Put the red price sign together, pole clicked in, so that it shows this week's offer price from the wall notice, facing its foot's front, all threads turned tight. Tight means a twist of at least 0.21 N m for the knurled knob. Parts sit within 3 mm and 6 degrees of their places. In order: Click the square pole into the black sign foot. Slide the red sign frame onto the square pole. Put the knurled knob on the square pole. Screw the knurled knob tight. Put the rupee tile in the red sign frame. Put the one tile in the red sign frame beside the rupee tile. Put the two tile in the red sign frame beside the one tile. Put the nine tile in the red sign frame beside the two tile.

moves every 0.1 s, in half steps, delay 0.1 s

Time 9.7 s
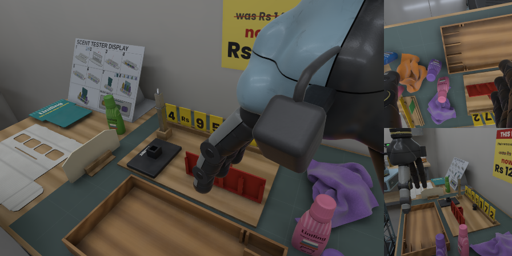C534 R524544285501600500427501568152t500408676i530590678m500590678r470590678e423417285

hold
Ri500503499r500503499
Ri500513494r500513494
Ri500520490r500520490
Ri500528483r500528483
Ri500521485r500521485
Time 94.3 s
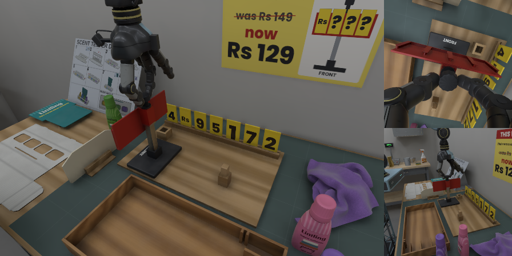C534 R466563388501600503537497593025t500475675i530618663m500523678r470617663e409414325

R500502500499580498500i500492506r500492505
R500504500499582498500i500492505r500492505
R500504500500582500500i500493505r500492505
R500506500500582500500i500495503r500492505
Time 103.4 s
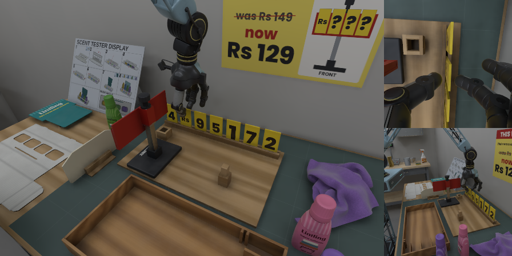C534 R492596424493599514552492585017t500480676i530563678m500520676r470563678e448444352

Rm500492498
Rt500505499m500492498
Rm500492498
Rt500503500m500492498
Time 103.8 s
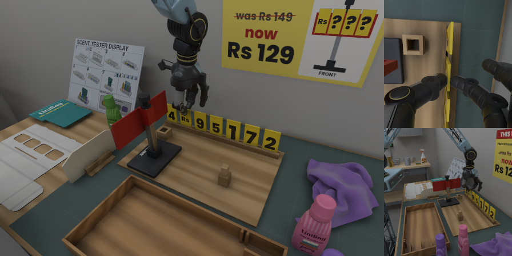C534 R492596424493599514552492585001t500488675i530563678m500512675r470563678e448444352

Rt500505499m500492498
Rt500507498m500491497
Rt500509497m500489495
Rt500509496
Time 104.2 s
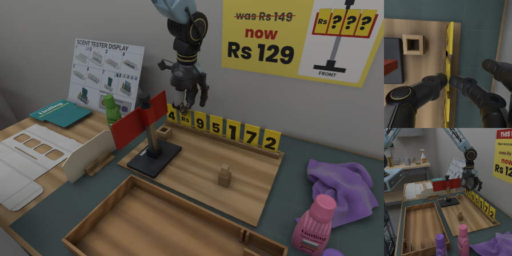C534 R492596424493599514552492585000t500488676i530563678m500511676r470563678e448444352

Rt500510495
hold
R500498500
R500484500
R500466500502502499500
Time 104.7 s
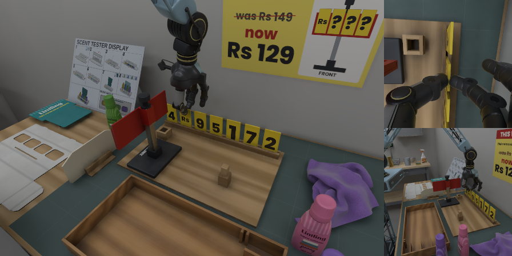C534 R492596424493599514552492585000t500489675i530563678m500511675r470563678e448444352

R500444500502506499500
R499428498500512500500
R496414498500530500500
R493404495500550500500
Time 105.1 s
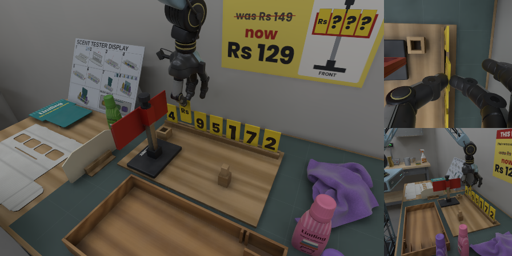C534 R492585424494599515556491582000t500489675i530563678m500511675r470563678e442438349

R489398491500562500500
R481398487498564501500
R476400484498564501500
R473402481499562498500
